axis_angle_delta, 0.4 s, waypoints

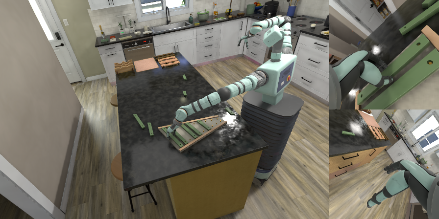R 377 -158 342, 0 0 -100, 98 -20 0, 81, tips 13 -10 103, 18 89 104, 3 90 105. L 277 855 27, 4 0 -100, -13 -99 0, 19, tips 13 -22 104, 17 -54 105, 3 -54 105. Base. Camera -456 1397 976, 65 -46 -61, -65 -75 -12

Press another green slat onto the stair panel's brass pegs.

right position: 0.0 0.0 0.0; rotation: 0.79 -0.49 0.36 0.1
left position: 0.0 -0.2 -1.5; rotation: -0.74 0.54 0.40 0.4; gripper: 0.4; thumb: 0.5 -3.7 -1.8; index: 0.0 2.6 -1.2; middle: 0.1 1.2 -0.5
base: 0.0 0.0 0.0
